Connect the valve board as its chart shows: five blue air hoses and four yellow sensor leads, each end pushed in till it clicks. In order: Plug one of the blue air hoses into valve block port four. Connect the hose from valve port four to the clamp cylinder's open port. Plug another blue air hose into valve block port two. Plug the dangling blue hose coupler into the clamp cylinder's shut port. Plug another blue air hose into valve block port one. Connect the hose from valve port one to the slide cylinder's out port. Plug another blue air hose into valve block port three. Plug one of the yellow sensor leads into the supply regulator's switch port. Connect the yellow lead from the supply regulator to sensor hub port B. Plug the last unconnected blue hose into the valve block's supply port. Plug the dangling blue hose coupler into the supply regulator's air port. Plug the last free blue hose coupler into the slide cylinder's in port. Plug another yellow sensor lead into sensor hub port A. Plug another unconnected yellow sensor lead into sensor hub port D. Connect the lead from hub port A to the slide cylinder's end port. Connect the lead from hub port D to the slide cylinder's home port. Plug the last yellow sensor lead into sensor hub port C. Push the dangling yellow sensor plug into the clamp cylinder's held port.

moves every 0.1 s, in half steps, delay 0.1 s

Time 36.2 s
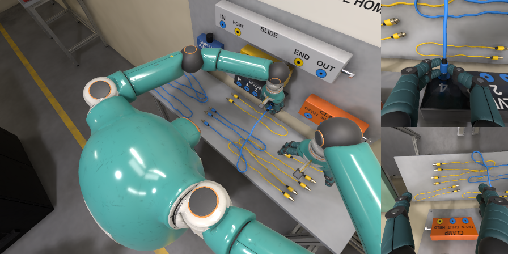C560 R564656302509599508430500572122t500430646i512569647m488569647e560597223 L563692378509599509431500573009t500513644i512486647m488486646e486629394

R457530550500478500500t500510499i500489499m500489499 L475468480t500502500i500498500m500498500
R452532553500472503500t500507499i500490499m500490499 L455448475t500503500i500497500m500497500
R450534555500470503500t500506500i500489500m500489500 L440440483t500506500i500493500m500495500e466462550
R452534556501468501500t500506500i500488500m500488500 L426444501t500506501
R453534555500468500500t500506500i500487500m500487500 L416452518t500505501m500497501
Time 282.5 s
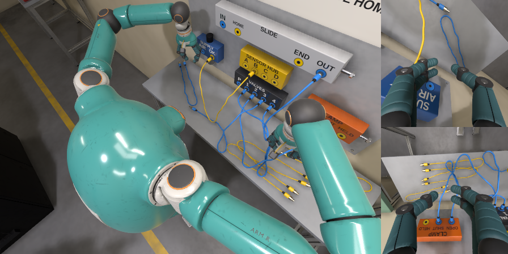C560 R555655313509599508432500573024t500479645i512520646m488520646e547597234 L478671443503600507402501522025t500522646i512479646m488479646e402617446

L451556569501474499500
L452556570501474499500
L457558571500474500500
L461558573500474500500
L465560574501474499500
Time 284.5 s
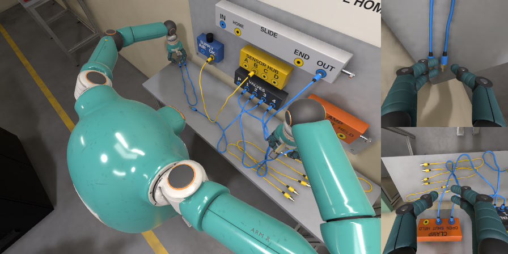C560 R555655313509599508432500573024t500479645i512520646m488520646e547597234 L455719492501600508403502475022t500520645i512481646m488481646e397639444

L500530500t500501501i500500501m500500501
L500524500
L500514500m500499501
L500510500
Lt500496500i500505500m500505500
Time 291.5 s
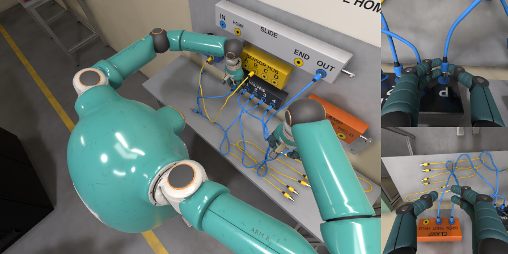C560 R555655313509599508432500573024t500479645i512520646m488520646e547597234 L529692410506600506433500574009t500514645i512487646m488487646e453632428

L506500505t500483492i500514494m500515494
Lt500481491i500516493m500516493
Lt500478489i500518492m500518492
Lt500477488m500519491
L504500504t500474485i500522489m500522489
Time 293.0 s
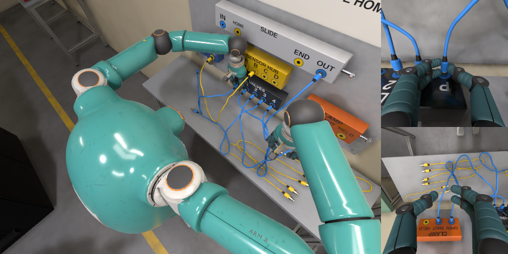C560 R554655313509599508432500573024t500479645i512520646m488520646e547597234 L531692412505600505433500575008t500513644i512487646m488488646e456632425

L509502514
L505502507e495494506
L501504501e495494506
L497502497
L497502497
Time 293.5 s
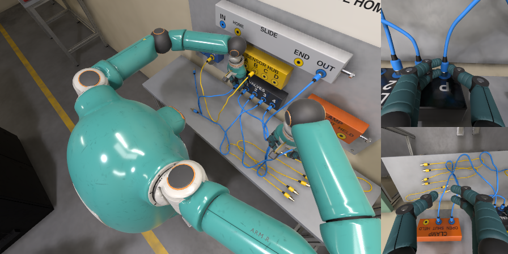C560 R555655313509599508432500573024t500479645i512520646m488520646e547598234 L531692412506600506433500574008t500513644i512487646m488488646e455631427

hold
hold
hold
hold
hold
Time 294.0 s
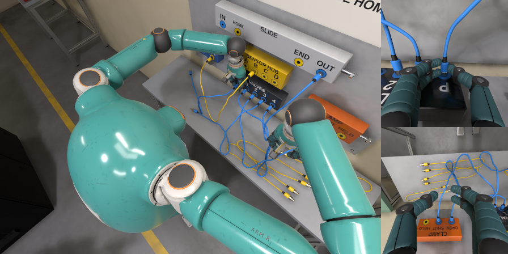C560 R555655313509599508432500573024t500479645i512520646m488520646e547598234 L531692412507600506433500574008t500513644i512487646m488488646e454631427

hold
hold
hold
hold
hold
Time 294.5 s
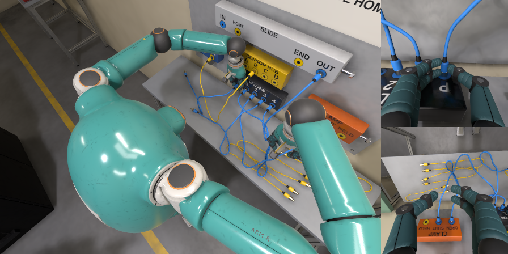C560 R555655313509599508432500573024t500479645i512520646m488520646e547598234 L531692412507600506433500574008t500513644i512487646m488488646e454631427

hold
hold
hold
hold
hold
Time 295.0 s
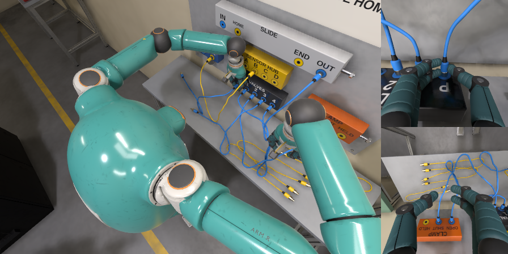C560 R555655313509599508432500573024t500479645i512520646m488520646e547598234 L531692412507600506433500574008t500513644i512487646m488488646e454631427

hold
hold
hold
hold
hold
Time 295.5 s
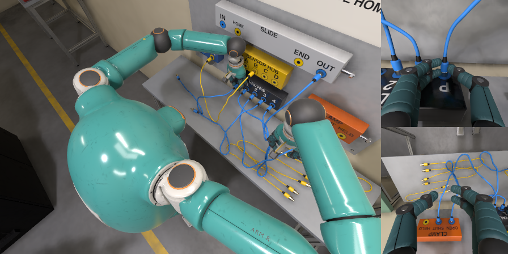C560 R555655313509599508432500573024t500479645i512520646m488520646e547598234 L531692412507600506433500574008t500513644i512487646m488488646e454631427

hold
hold
hold
hold
hold
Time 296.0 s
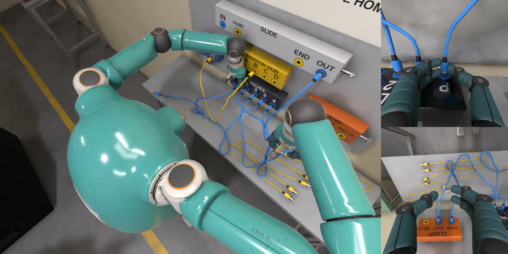C560 R555655313509599508432500573024t500479645i512520646m488520646e547598234 L531692412507600506433500574008t500513644i512487646m488488646e454631427

hold
hold
hold
hold
hold
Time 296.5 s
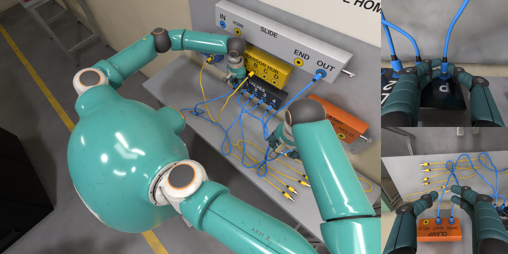C560 R555655313509599508432500573024t500479645i512520646m488520646e547598234 L531692412507600506433500574008t500513644i512487646m488488646e454631427

hold
hold
hold
hold
hold
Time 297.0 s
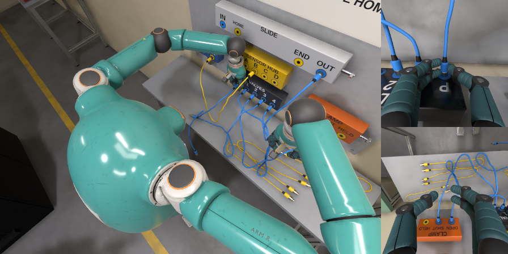C560 R555655313509599508432500573024t500479645i512520646m488520646e547598234 L531692412507600506433500574008t500513644i512487646m488488646e454631427

hold
hold
hold
hold
hold
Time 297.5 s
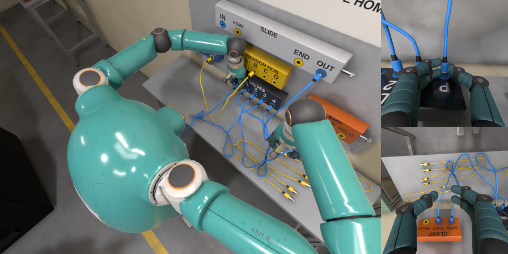C560 R555655313509599508432500573024t500479645i512520646m488520646e547598234 L531692412507600506433500574008t500513644i512487646m488488646e454631427

hold
hold
hold
hold
hold
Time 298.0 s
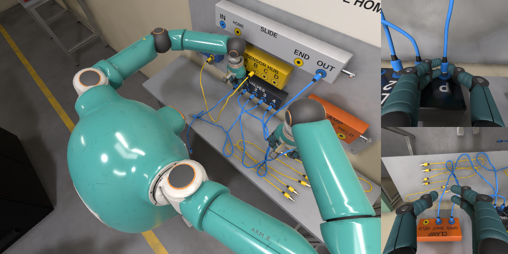C560 R555655313509599508432500573024t500479645i512520646m488520646e547598234 L531692412507600506433500574008t500513644i512487646m488488646e454631427

hold
hold
hold
hold
hold
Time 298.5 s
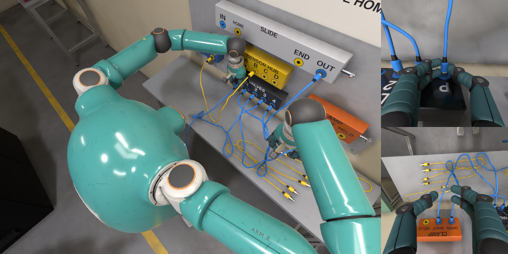C560 R555655313509599508432500573024t500479645i512520646m488520646e547598234 L531692412507600506433500574008t500513644i512487646m488488646e454631427

hold
hold
hold
hold
hold
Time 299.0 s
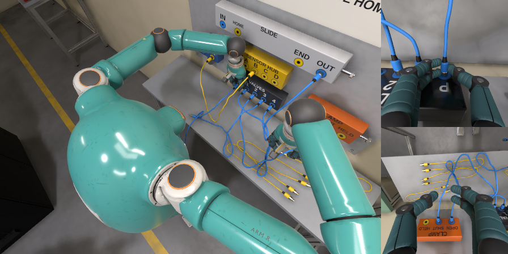C560 R555655313509599508432500573024t500479645i512520646m488520646e547598234 L531692412507600506433500574008t500513644i512487646m488488646e454631427

hold
hold
hold
hold
hold
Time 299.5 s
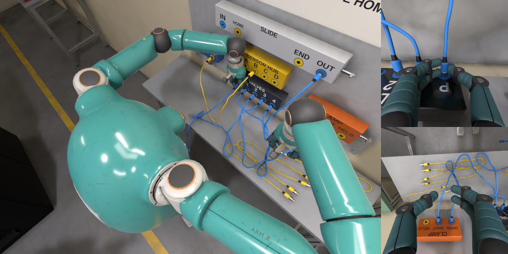C560 R555655313509599508432500573024t500479645i512520646m488520646e547598234 L531692412507600506433500574008t500513644i512487646m488488646e454631427

hold
hold
hold
hold
hold
